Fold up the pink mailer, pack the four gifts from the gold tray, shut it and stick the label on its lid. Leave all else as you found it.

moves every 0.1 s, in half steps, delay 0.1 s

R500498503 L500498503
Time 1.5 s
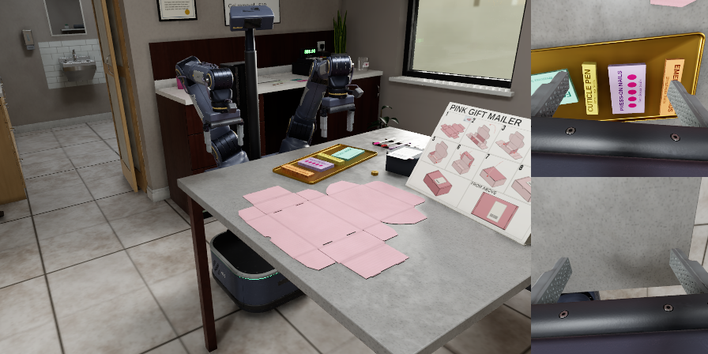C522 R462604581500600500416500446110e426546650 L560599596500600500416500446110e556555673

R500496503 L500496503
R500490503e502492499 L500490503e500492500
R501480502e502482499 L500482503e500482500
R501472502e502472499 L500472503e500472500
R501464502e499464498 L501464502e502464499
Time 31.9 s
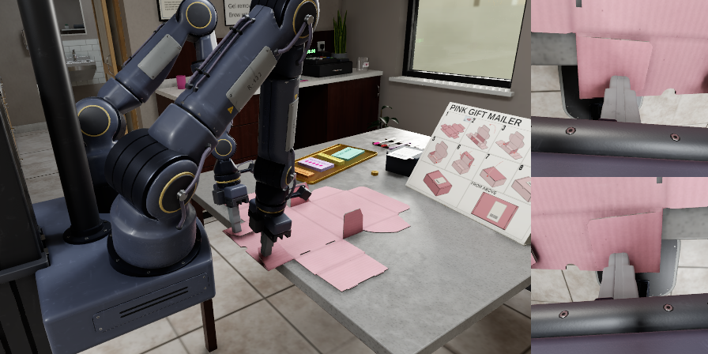C522 R495633457489598517552520417000e508499429 L476633487511598483553479418000e458500510

R502494496499500498500 L497492503501500502500
R507472489493500495500 L493470511507500505500
R515452474486500493500 L484452524512500508500
R522440458482500489500 L471442540519500510500
R533450440481500487500 L460450555520500512500
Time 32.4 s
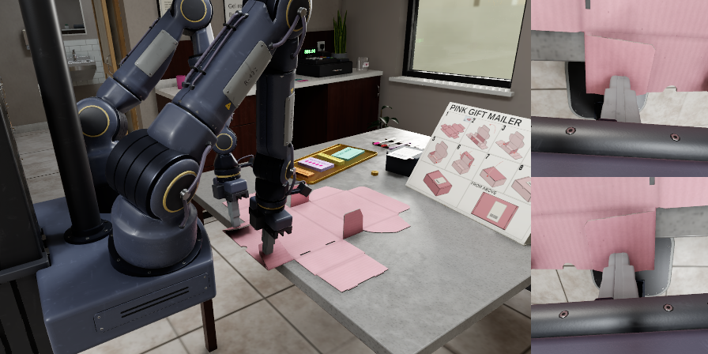C522 R497629455492599513553515417000e503494428 L475628489508599487553484417000e454494505

R544462428481500487500 L456462569519500513500
R559480434485500492500 L465480582513500510500
R582494451 L489494596
R600502463 L507502607
R604506465e562524440 L512506607
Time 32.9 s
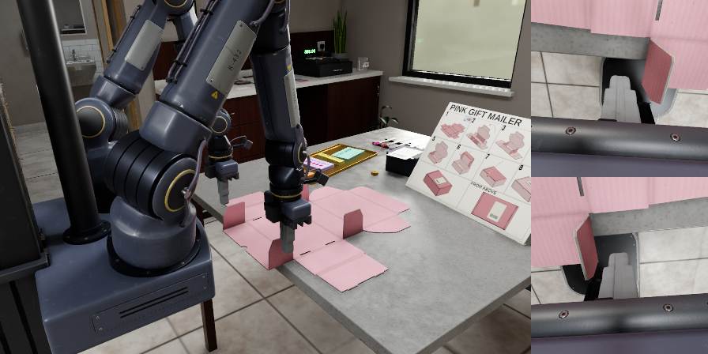C522 R511621440500600500554500416000e499487420 L467621508500600499554499416000e446487503

R601508464 L508508606
R603512460 L507512610
R600516460 L505516608
R601518459 L507518610
R586528472 L509528592
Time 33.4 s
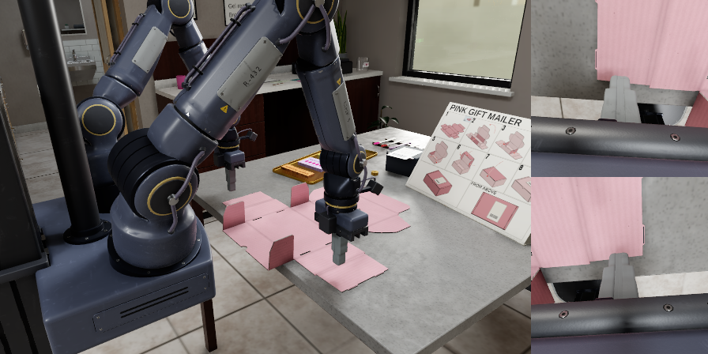C522 R537623430500600500554500416000e513494406 L470623536500600499554499416000e441493521

R566548486 L516548568
R540550498 L514548538
R518528500 L507528515
hold
hold
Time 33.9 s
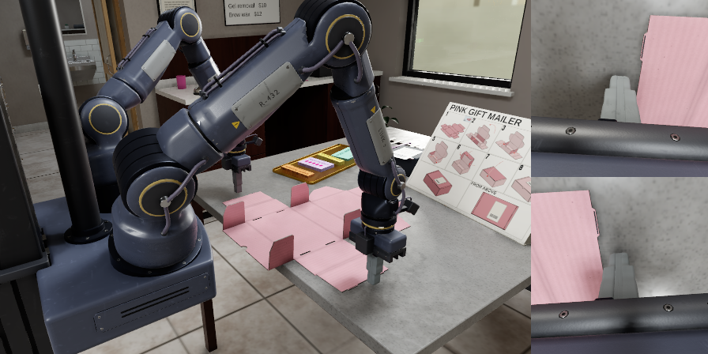C522 R553633427500600500554500416000e523505404 L473633551500600499554499416000e443504531

hold
L500500500
R500502500 L500502500
R498512501 L502512496
R498522504500498500500 L502520490
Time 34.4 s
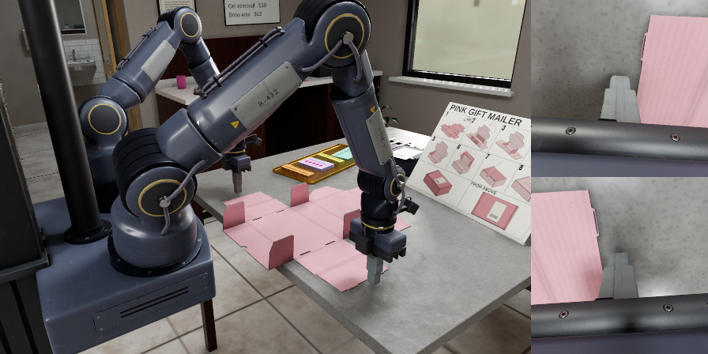C522 R553633426500600500554500416000e523505404 L473633551500600500554500416000e443504531

R495518510 L505518488
R492506512 L508506485
R489502515 L509502482500500500500
R489500515 L509500482
R491494511 L505494488
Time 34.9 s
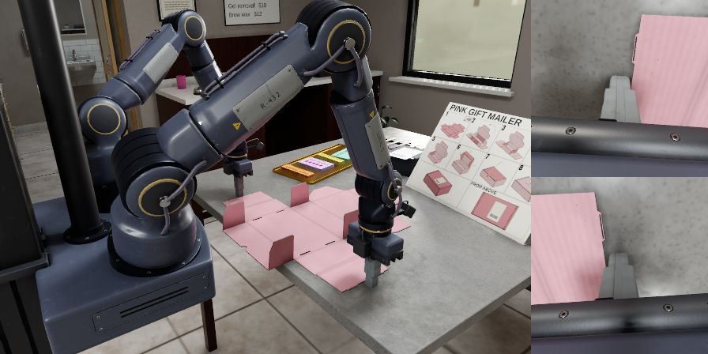C522 R552636428500600500554500416000e524507406 L474636549500600500554500416000e446506530

R494488505 L505486493
R494478505 L502478493
R492472506 L504472492
R491466511 L505468488
R489462515 L508462485
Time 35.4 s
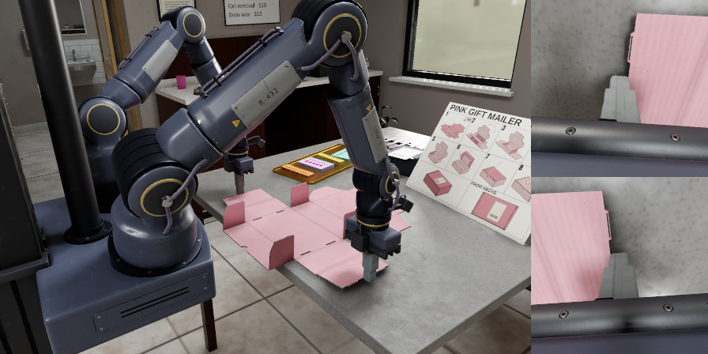C522 R551632430500600499554499416000e522504407 L475632548499600500554501416000e445503529

R486460520 L510460478
R482460526 L516460473
R479466528 L518466469
R479474528 L518474469
R483484523 L515484474499500498500
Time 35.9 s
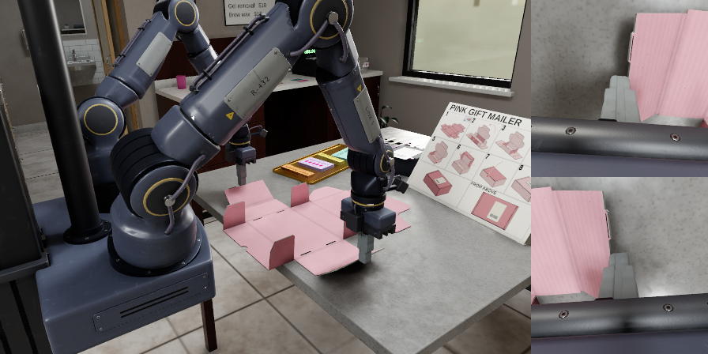C522 R549623434501600499554499416000e517498407 L477623544499600501554501416000e443497523

R489494512504498502540 L507496486496500498500
R505494493508490506540 L489504512485500492500
R516488481512480508540 L471508537476500484500
R509480495510462505540 L453520553469500479500
R494478521506446500540 L450532550469500479500
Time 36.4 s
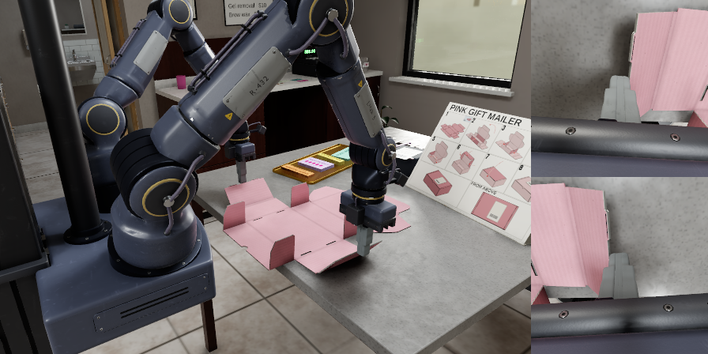C522 R549620434497600503560504420000e517497402 L477621545504600492554491416000e437497529

R484482540500436497540 L465556527469500479500
R487484543497436497540 L488564502473500481500
R487484543499438498540 L499544493482500489500
R487484540500438497540 L499514496
R484484540500436497540
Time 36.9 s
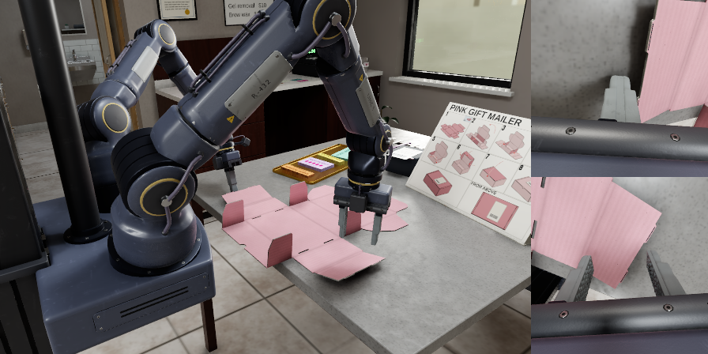C522 R546615443496600502592504461066e517497401 L470634551519593469550463422000e422513548

R485482541500436497529 L497498497
R485482544500436497500
R487484543499438496500
R485488541499438496500
R488490544500440497500
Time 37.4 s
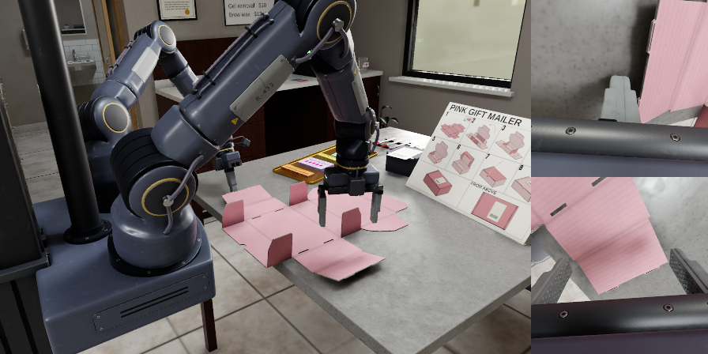C522 R543611454498600500598502517110e517498404 L470634551520593468550463422000e421513548

R485496560500448497500
R484502580500462497500
R482518602500480500500
R482534615
R485560597
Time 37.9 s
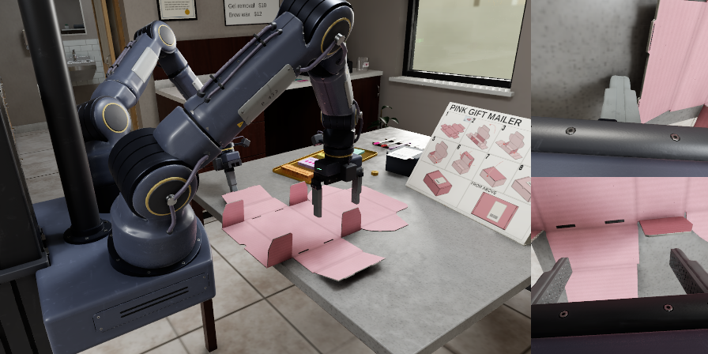C522 R539611473500600500584500554110e519503415 L470634551520593469550463422000e422513548

R490580569
R496586529
R498578507
R500562497
R500546497502500499500
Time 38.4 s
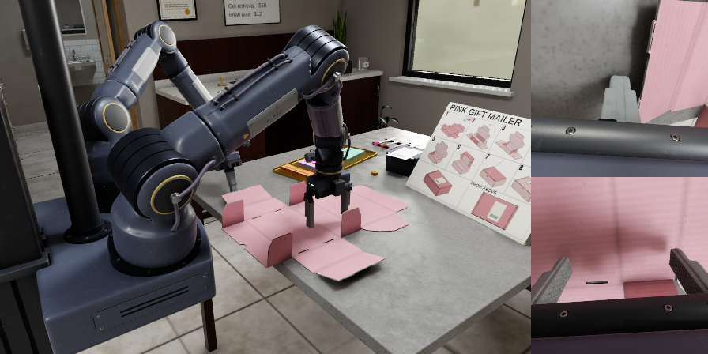C522 R537630488499600499584501554110e521519432 L470634551520593468550463422000e421513548

R500522497
R497510497
hold
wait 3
L500498497
hold
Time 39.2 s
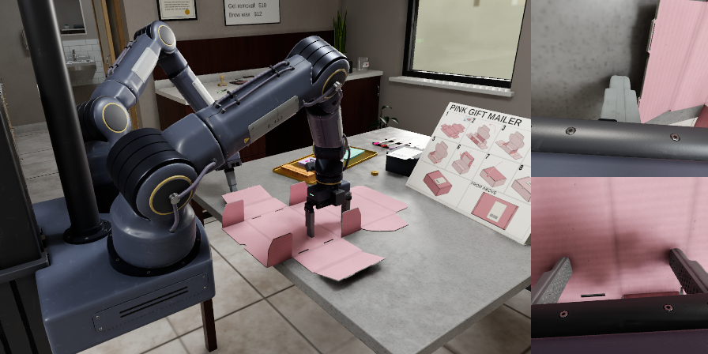C522 R537635488500600500584500554109e522522433 L470634550520593468550463422000e422513548

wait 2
L510500484
L519500473
L519490473
L513472481
L515446477
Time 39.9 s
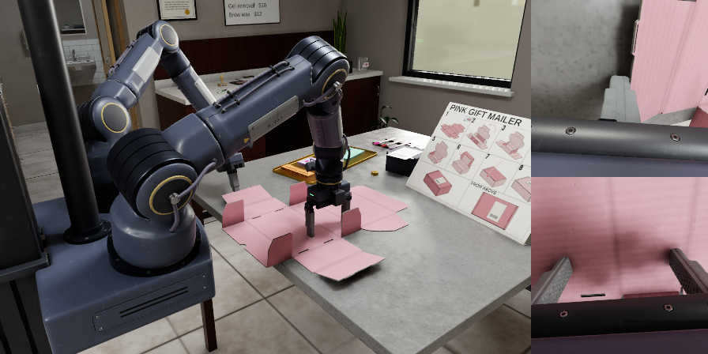C522 R537635488500600500584500554109e522522433 L473633547520593469550463422000e424512547

L523426468
L526418460
L530422451499500498500
L538440439493500495500
L544462428491500492500
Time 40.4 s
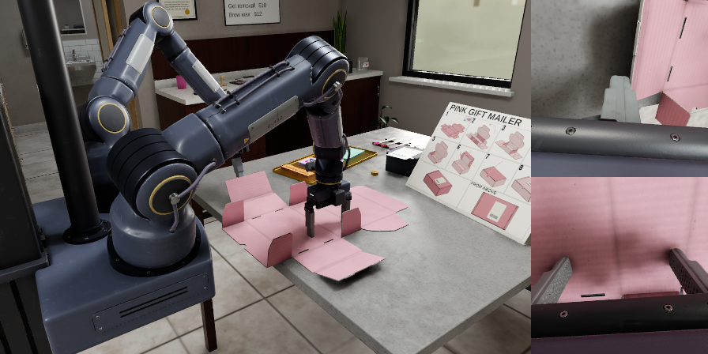C522 R537635488500600500584500554109e522522433 L478617539520593469550463422000e423500539

L549480422492500494500
L552490416495500497500
L549498425496500498500
L541498434
L525498461
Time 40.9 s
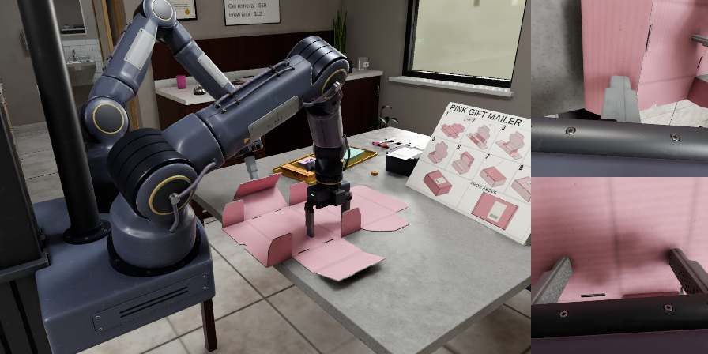C522 R537635488500600500584500554109e522522433 L490612520523590463549457424000e428497534

L507500489
L477502532504500502500
L455504567507500505500
L443510588508500506500
L437520587510500505500
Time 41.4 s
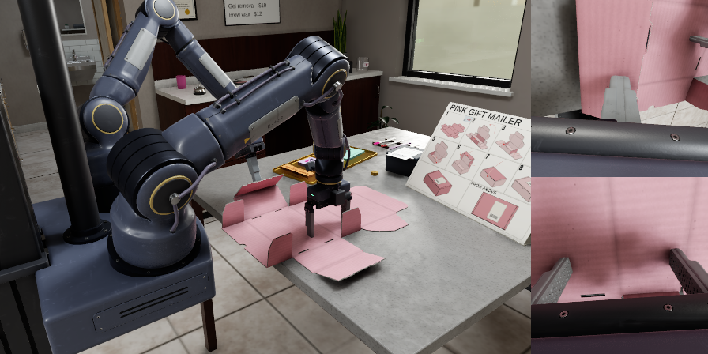C522 R537635488500600500584500554109e522522433 L489612522522591465549459423000e428497534

L419524571515500508500
L400520543522500513500
L393508491523500515500
L403492438523500515500
L420480400522500513500
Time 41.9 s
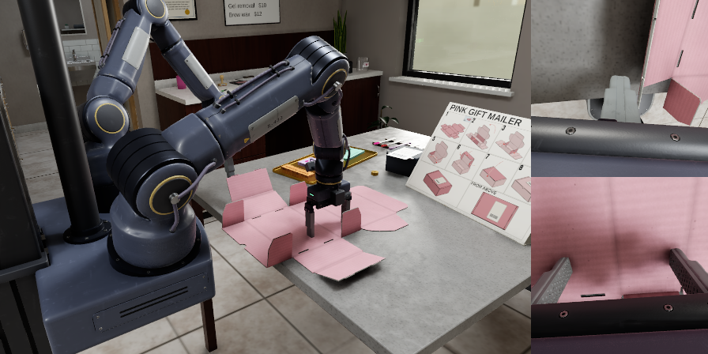C522 R537635488500600500584500554109e522522433 L467616536514597478552474419000e421493533

L441474387520502512540
L468476391518510509540
L490480401516522507540
L508488417515540503540
L523492431516554500540
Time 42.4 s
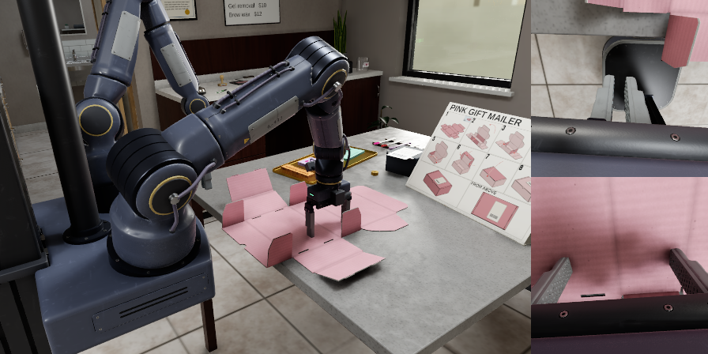C522 R537635488500600500584500554109e522523433 L455611510505600495548493412019e425479510

L535496442514560498527
L542498444513560497500
L544498444513560497500
L546498443513560497500
L544498444513560497500
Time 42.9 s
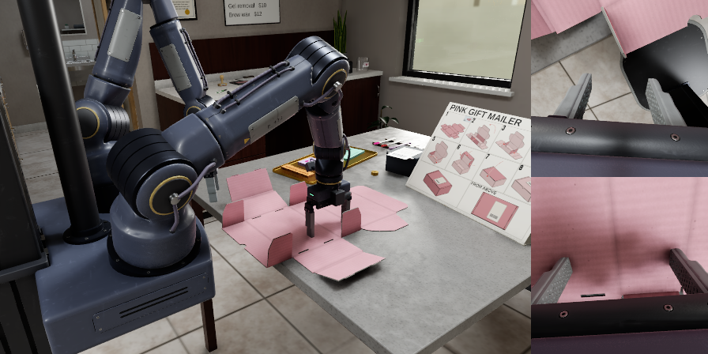C522 R537635488500600500584500554109e522523433 L463610495506600505499505400060e435478493

L546498443513560497500
L544498444513558497500
L544498444513558497500
L546500443513560497500
L543502445513558497500
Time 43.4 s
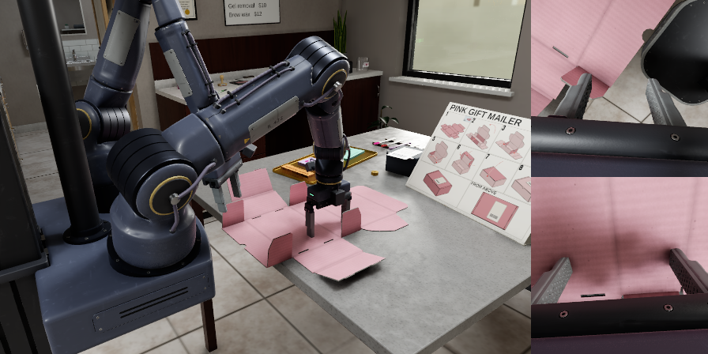C522 R537635488500600500584500554109e522523433 L475610480513598512449518416060e441479478

L541512447513556497500
L541526449510548497500
L539550454506530498500
L538572458
L533584464
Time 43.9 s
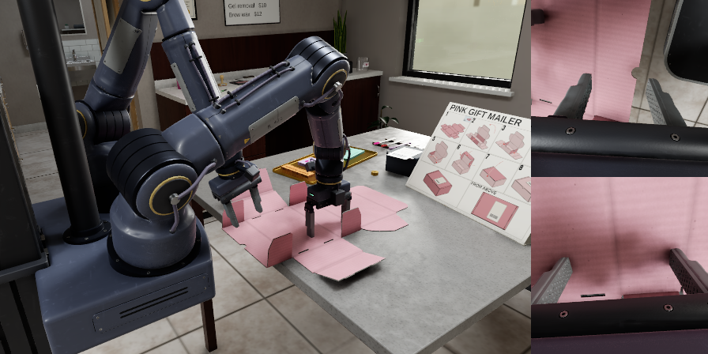C522 R537635488500600500584500554109e522523433 L486616467521597514419526447060e449485464

L528584471
L517568483
L509550495
L503526503
hold
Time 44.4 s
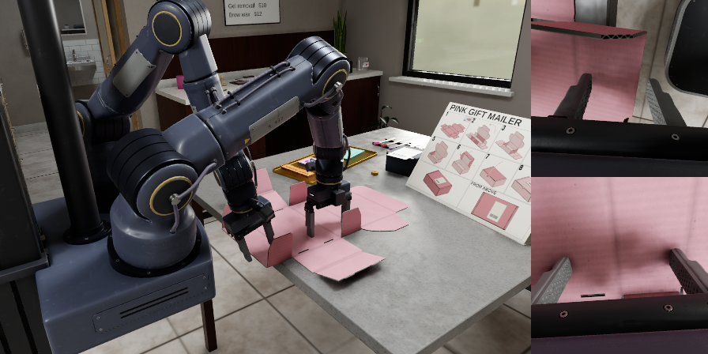C522 R537635488500600500584500554109e522522433 L492635461521597514419526448060e461502446

hold
L497498500
L498498501
L506498508
L513496515
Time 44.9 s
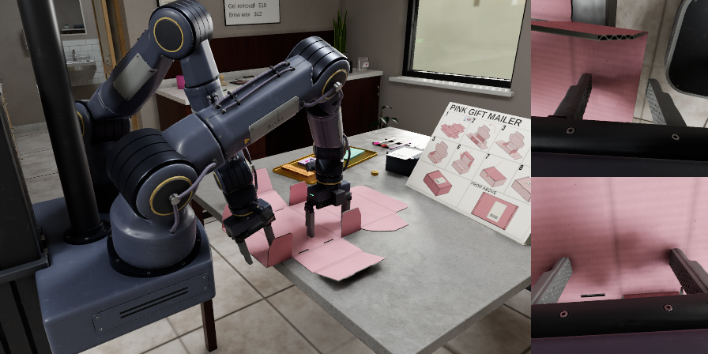C522 R537635488500600500584500554109e522523433 L493636462522597514419526448060e461503445

L510490512
L505484506
L504474505
L507468505
L512460508
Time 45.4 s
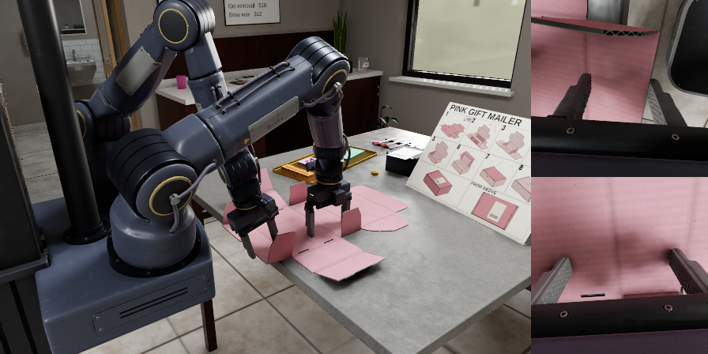C522 R537635488500600500584500554109e522523433 L495632463521597514419525448061e462501452

L515458511502500499484
L515460511
L513470510500500500500
L520484512492500509500e517498606
L530494519486500517482
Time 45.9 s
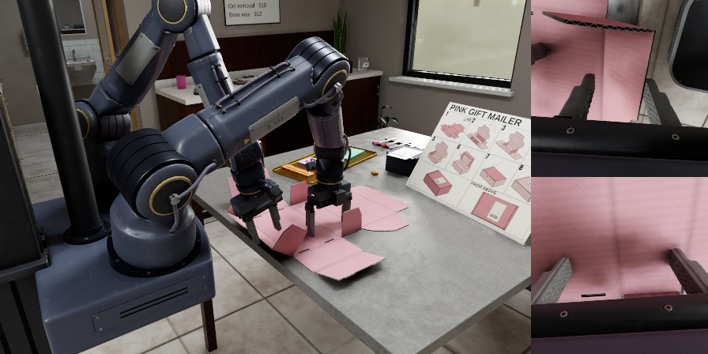C522 R538635488500600500584500554109e522523433 L497624465520597514418524448047e459494463

L528504521482500516500
L520510514478500508489
L512512508477500504500
L512514508477500501481
L509512508473502496500
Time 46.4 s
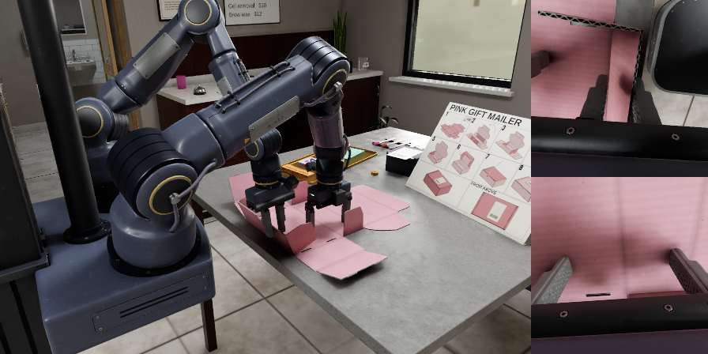C522 R538635488500600500584500554109e522523433 L502625468510599496416506446019e464499493

L507510505469502492488
L497510500470500489500
L489510496473500489500
L486510499482500494500
hold
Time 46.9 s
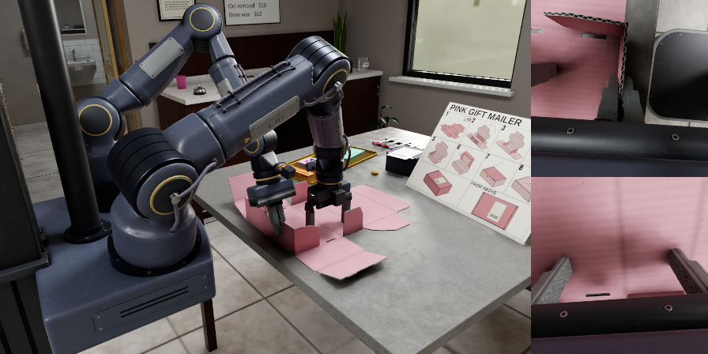C522 R538635488500600500584500554109e522522433 L505626469520594474416503446003e461505512

hold
hold
L487512500
L487514500
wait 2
R511484504
R526460509500500500481
R543450501
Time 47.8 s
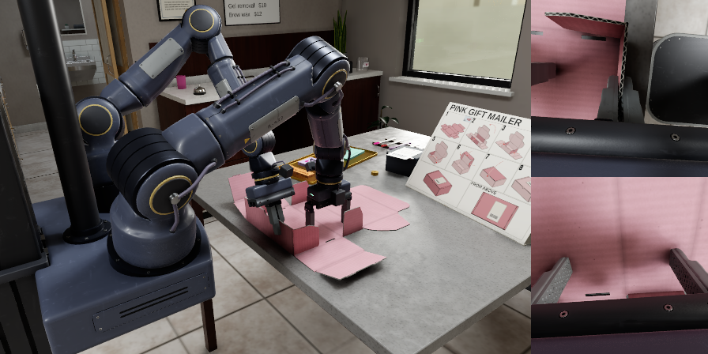C522 R538634488500600500584500554110e522522433 L505626469520594473416503446003e460506514

R547460481
R551474464
R550484457500500500483
R526492465
R496494477
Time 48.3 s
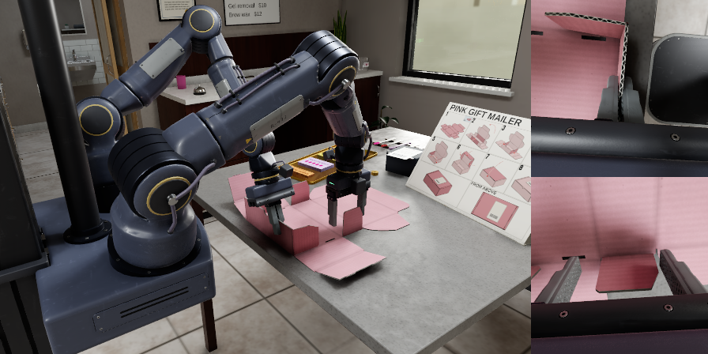C522 R550626483500600500584500554087e525520426 L505626469520594473416503446003e460506515

R477496485
R476494487
R473488486
R471482485500500503500e499482480
R468478480501500504500
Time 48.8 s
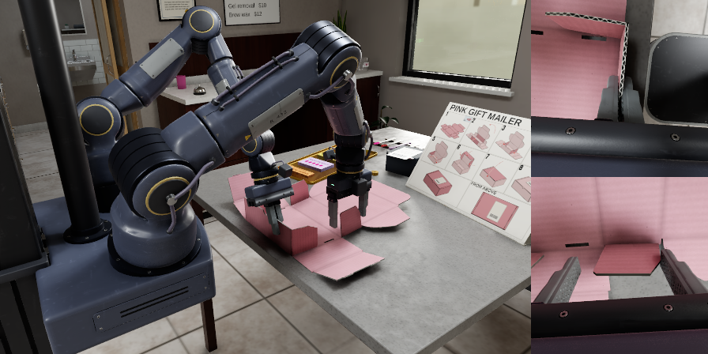C522 R548624479501600501584499554089e524515423 L504626469519594472415501447003e460506516

R466476479502500506500 L496514501
R461476475502500506500
R458478475502500506500
R453484472501500507500
R450494469501500507493
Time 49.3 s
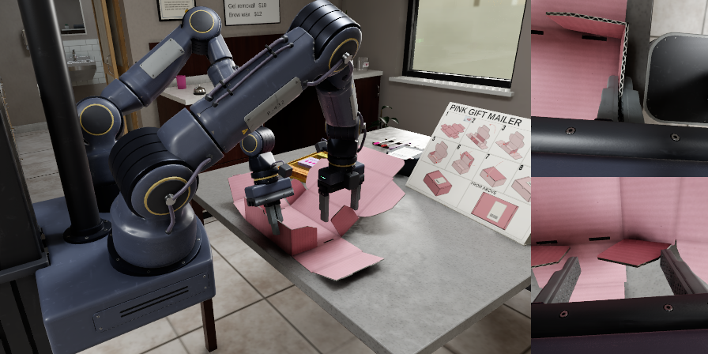C522 R542617475500600505584497554089e522508415 L504626469519594471415501447003e460507516

R449502467501500507500
R452508468501500507488
R455518472501500507500
R462524474501500507486
R476524484
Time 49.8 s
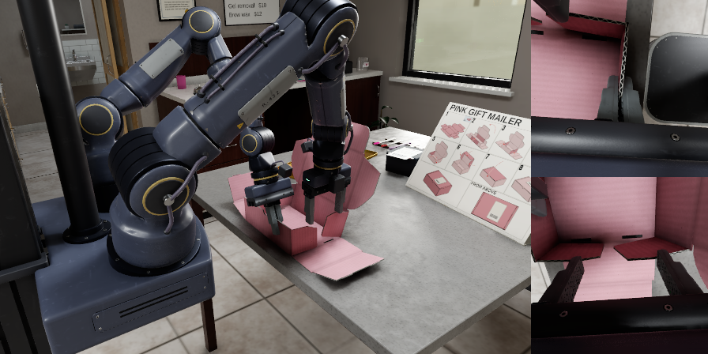C522 R531616469497600509584498554076e520502410 L504626469519594472415501447003e460507516

R487522490498500504500
R495518497
hold
hold
L500500500500500500500
hold
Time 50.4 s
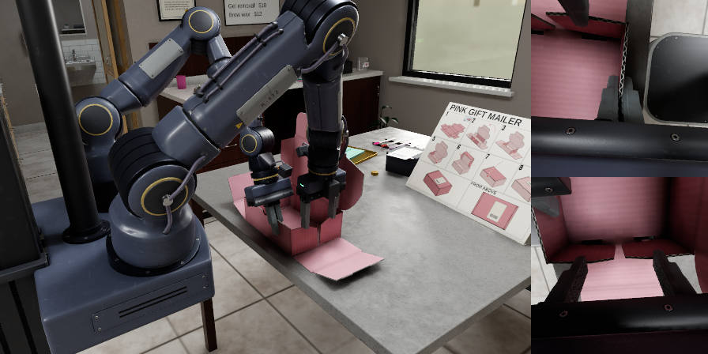C522 R528617467496599510584498554073e520502409 L504626469519594472415501447003e460507516

hold
hold
L500500500500500500500
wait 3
L500500500500500500515
hold
hold
